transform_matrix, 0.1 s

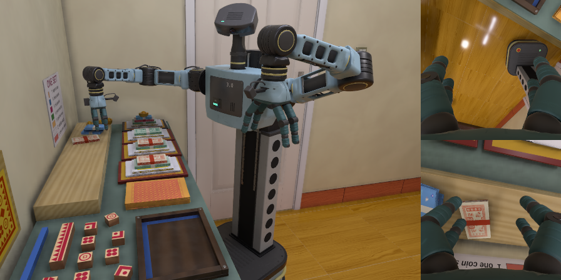R 494 -402 78, -1 1 -100, 24 97 1, 78, tips 19 -47 131, 19 47 131, -19 47 131, -19 -47 131. L 367 435 235, 0 0 -100, 0 -100 0, 112, tips 19 66 131, 19 -66 131, -19 -66 131, -19 66 131. Base. Camera 933 881 472, -60 -72 -34, -77 64 1
right matrix: -0.971 0.238 -0.005 0.494 0.238 0.971 0.010 -0.402 0.008 0.009 -1.000 0.078; gripper: 0.078; thumb: 0.019 -0.047 0.131; index: 0.019 0.047 0.131; middle: -0.019 0.047 0.131; ring: -0.019 -0.047 0.131
left matrix: 1.000 0.000 0.000 0.367 0.000 -1.000 -0.001 0.435 0.000 0.001 -1.000 0.235; gripper: 0.112; thumb: 0.019 0.066 0.131; index: 0.019 -0.066 0.131; middle: -0.019 -0.066 0.131; ring: -0.019 0.066 0.131
base: 0.000 0.000 0.000

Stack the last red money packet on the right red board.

right matrix: -0.980 0.200 0.003 0.540 0.200 0.980 -0.002 -0.444 -0.003 -0.002 -1.000 0.070; middle: -0.019 0.048 0.131
left matrix: 1.000 0.000 -0.001 0.367 0.000 -1.000 -0.001 0.434 -0.001 0.001 -1.000 0.235
